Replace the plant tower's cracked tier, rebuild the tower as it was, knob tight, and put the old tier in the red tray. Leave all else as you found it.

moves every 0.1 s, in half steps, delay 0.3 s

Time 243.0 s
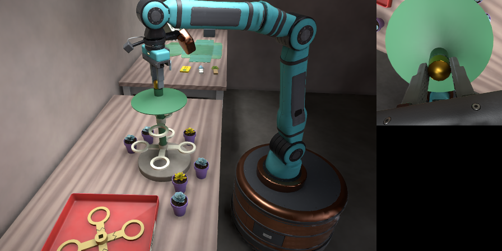C534 R474597458500600500447500585031

hold
hold
hold
R502502500500492500500
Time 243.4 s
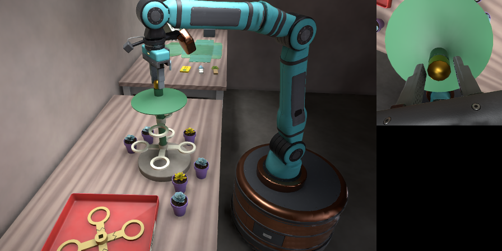C534 R474597458500600500447500585041

R502502500500454500500
R504502500500408500500
R504500500500376500500
R502500502500364500500
R502500502500362500500
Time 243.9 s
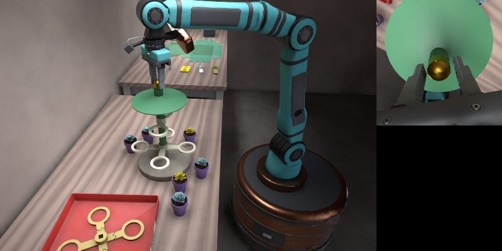C534 R474597458500600500436500577041

R502502502500362500500
R502500500500362500500
R502500500500362500500
R502500500500362502500
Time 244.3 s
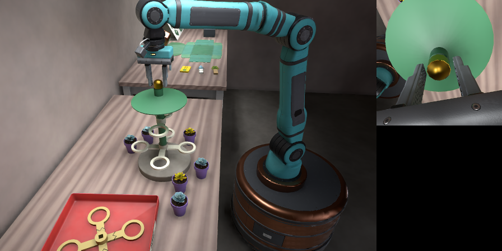C534 R474597458501600500400501506041

R504502502500362502500
R504502502500362502500
R502500502500362500500
R502500502498364500500
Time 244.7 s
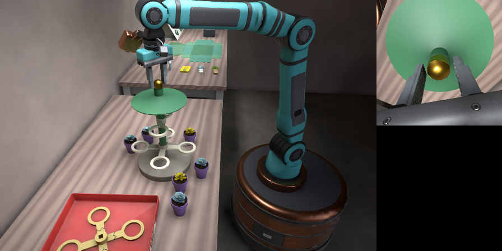C534 R474597458501600500429501430041

R502500502498364500500
R502502502498364500500
R502500500500362500500
R500500500500362500500
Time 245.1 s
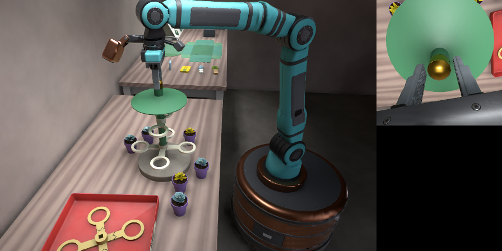C534 R474597458500600501504501400041

R502500500500362500500
R502502502498362500500
R502502502498362500500
R502500502500362500500
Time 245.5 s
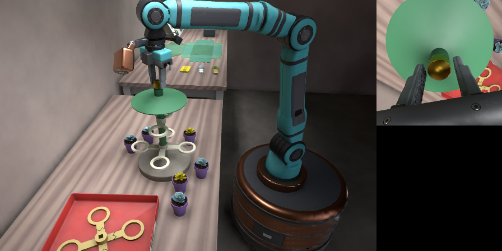C534 R474597458500600501577501436041

R502500500500362500500
R502500500500362498500
R502500500500362498500
R502500500500364500500
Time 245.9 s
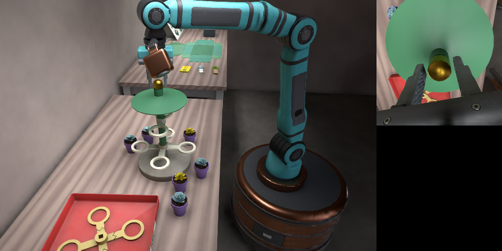C534 R474597458499600500599501514041

R502500500500364500500
R502500502500362500500
R502502502502370500500
R502502502502408500500
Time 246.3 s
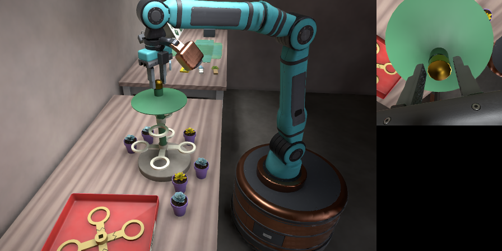C534 R474597458499600499556501583041

hold
R502500500
R502500500500498500460
hold
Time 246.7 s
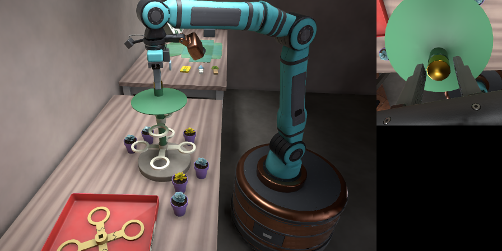C534 R474597458500600500490500599041

hold
hold
R502500502500508500500
R502500502500548500500
R502500502500592500500
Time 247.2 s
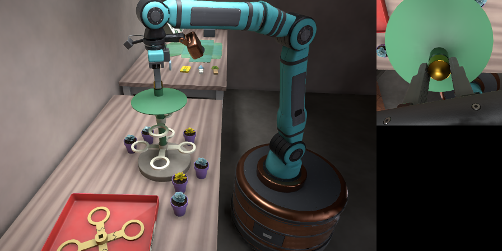C534 R474597458500600500487500599030

R502502502500624500500
R502502502500634500500
R502500502500638500500
R502500502500638500500
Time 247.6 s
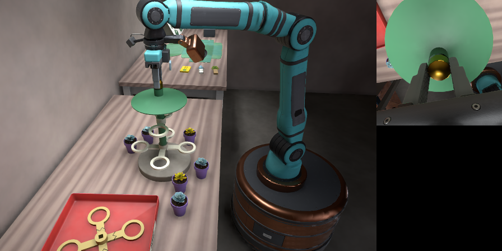C534 R474597458500600500521500598030

R502500502500638500500
R502500502500638500500
R502500502500638500500
R502500502500638500500
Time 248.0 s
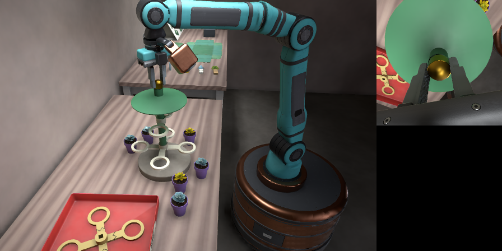C534 R474597458500600500586500551030

R502500502500636500500
R502500502500638500500
R502500502500638500500
R502502502500638500500
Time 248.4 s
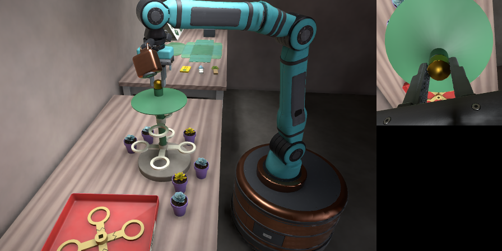C534 R474597458500600500595500470030

R502502502502636500500
R502502502502636500500
R502500502500638500500
R502500502500638500500
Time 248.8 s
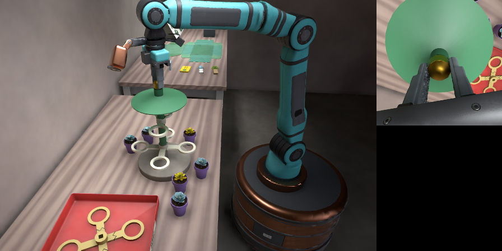C534 R474597458500600500542500409030

R502500502502638500500
R502500502500638500500
R502500502500638500500
R502500502500638500500
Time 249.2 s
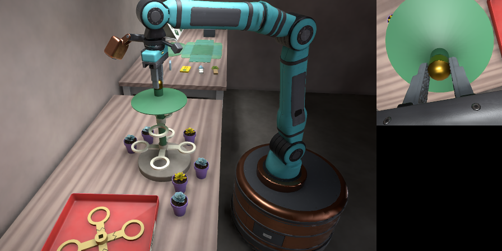C534 R474598458500600500461500408030

R502500502500638500500
R502500502500638498500
R502500502500638498500
R502502502500636500500
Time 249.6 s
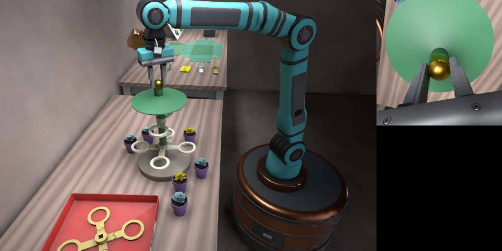C534 R474598458500600500405500467030

R502502502500636500500
R502502502500630500500
R502500502500592500500
hold
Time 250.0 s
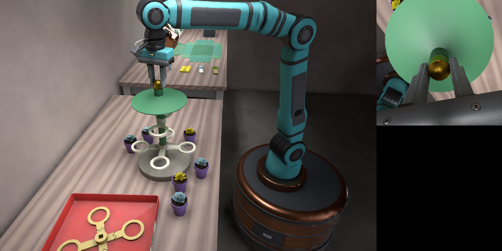C534 R474598458500600500412500548030

hold
R502500502500502500500
hold
hold
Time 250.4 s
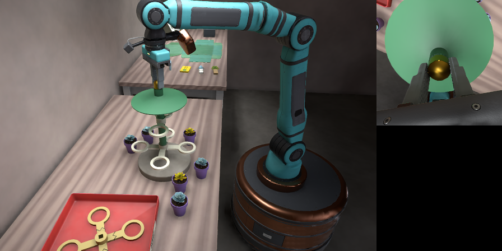C534 R474598458500600500446500584030

R502500502500500500512
hold
hold
R502502500
R502502500500492500500
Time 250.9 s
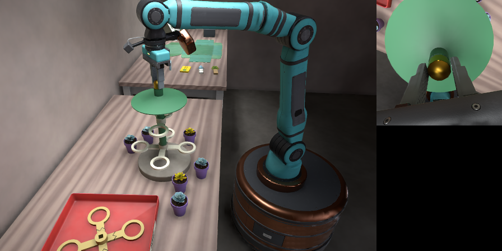C534 R474598458500600500447500585041

R502502500500454500500
R502500500500410500500
R502500500500376500500
R502500502500364500500
R502502502500362500500
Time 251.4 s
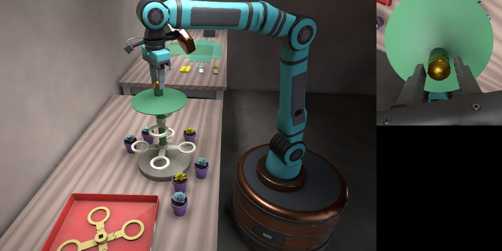C534 R474598458500600500441500581042

R502502502500362500500
R504500500500362500500
R504500500500362500500
R504500500500362502500
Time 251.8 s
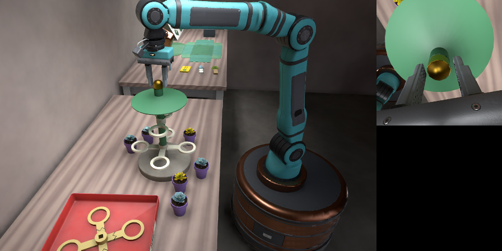C534 R474598458501600500401501516042

R502502502500362502500
R502502502498362502500
R502500502498362500500
R502500502500364500500
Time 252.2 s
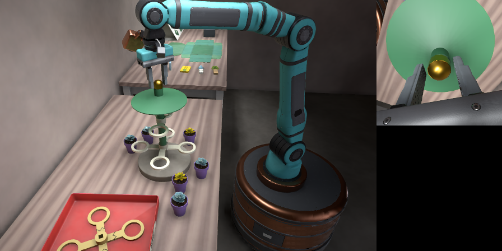C534 R474598458501600500422501438042

R502500500500364500500
R502500500500362500500
R502500502498362500500
R500500502498362500500
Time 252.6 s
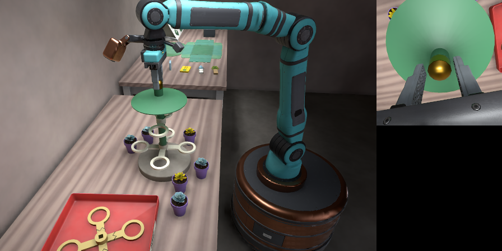C534 R474598458500600501494501400042

R502500502498362500500
R502502500500362500500
R502502500500362500500
R502500500500364500500
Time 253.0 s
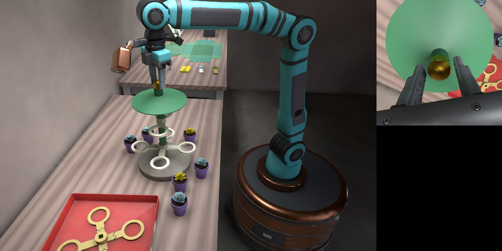C534 R474598458500600501570501428042

R502500502500364498500
R502500502500362498500
R502500502500362498500
R502500500500362500500
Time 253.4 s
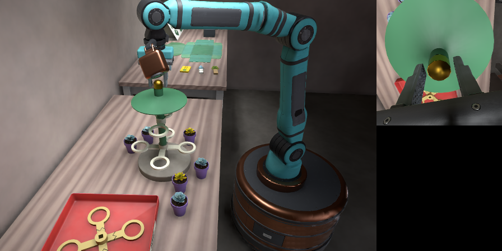C534 R474598458499600500600501504042

R502500500500362500500
R502502500500362500500
R502502500500370500500
R502502500500410500500
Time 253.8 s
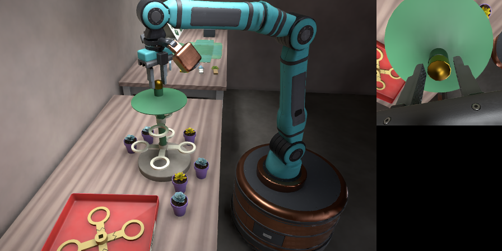C534 R474598458500600500564500577042

R502500502500454500500
R502500502
R502500502502498500460
R502500500502502500460
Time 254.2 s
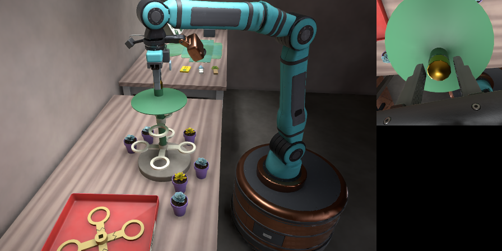C534 R474598458500600499493501600042

R502500500500502500460
hold
R502500502500508500500
R502500502500546500500
